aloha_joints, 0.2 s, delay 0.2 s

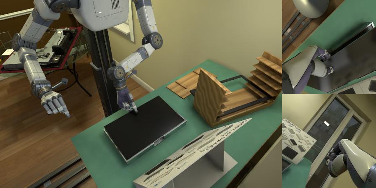R joints -42 34 20 110 11 19 27, 419 -420 227, 82 7 -57, 57 5 82, 0, tips 21 44 80, 17 48 125, 6 43 74, -10 40 66, -23 39 60. L joints 32 -4 -81 77 5 -81 -102, 459 -116 67, 89 -4 -45, 45 -2 89, 14, tips 14 -34 124, 24 -63 125, 5 -63 126, -10 -42 57, -22 -41 52. Torso joints 936. Base. Camera 993 -454 763, -60 43 -68, 62 79 -5
[0.555, -0.067, -1.405, 1.346, 0.088, -1.410, -1.783, 0.14, 0.014, -0.034, 0.124, 0.024, -0.063, 0.125, 0.005, -0.063, 0.126, -0.010, -0.042, 0.057, -0.022, -0.041, 0.052, -0.738, 0.591, 0.341, 1.926, 0.196, 0.332, 0.470, 0.00, 0.021, 0.044, 0.080, 0.017, 0.048, 0.125, 0.006, 0.043, 0.074, -0.010, 0.040, 0.066, -0.023, 0.039, 0.060, 0.936, 0.000, 0.000, 0.000]

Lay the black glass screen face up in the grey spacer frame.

[0.659, -0.072, -1.440, 1.311, 0.403, -1.439, -1.797, 0.33, 0.015, -0.027, 0.124, 0.023, -0.075, 0.124, 0.006, -0.072, 0.124, -0.010, -0.040, 0.062, -0.021, -0.038, 0.057, -0.738, 0.592, 0.342, 1.927, 0.196, 0.331, 0.471, 0.00, 0.021, 0.044, 0.080, 0.018, 0.049, 0.124, 0.006, 0.043, 0.074, -0.010, 0.040, 0.066, -0.023, 0.039, 0.060, 0.935, 0.000, 0.000, 0.000]
